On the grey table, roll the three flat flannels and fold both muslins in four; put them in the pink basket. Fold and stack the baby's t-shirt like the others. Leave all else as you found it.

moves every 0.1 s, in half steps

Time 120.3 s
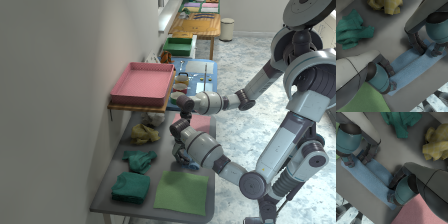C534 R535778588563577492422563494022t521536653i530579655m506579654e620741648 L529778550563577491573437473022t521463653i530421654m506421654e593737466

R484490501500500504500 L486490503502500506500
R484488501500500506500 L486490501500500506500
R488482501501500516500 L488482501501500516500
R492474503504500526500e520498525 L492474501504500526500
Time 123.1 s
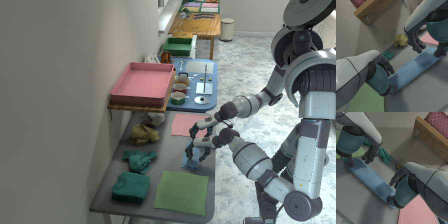C534 R545773587476597504403476496036t521530653i530586655m506586654e669742663 L538773549476597503592524470035t521470653i530414654m506414655e634737440

R498524500e510502497 L500524500
R498522500 L498522500
R500520500 L498520500
R502522500 L502522500
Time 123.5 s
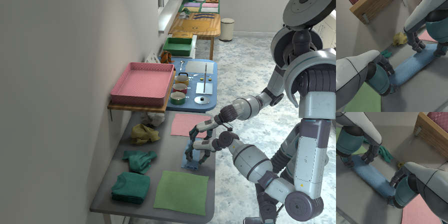C534 R545778587476597504403476496036t521530653i530586655m506586654e670742662 L537777549476597503592524469035t521470653i530414654m506414655e635738440

R500520500 L502522500
R500520500 L500520500
L500514500
hold
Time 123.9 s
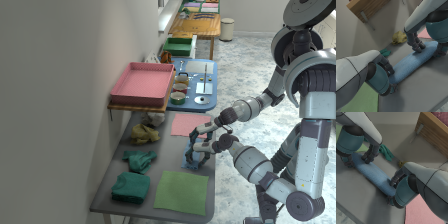C534 R545781587476597504403476496035t521530653i530586655m506586654e671742662 L537780549476597503592524469035t521470653i530414654m506414655e637738441

hold
Rt501499501 Lt501502501
Rt501500501i500498500m500498500 Lt501500501i500501500m500502500
Rt501504500i500495500m500495500 Lt501496500i500504500m500505500
Rt500505500 Lm500505500
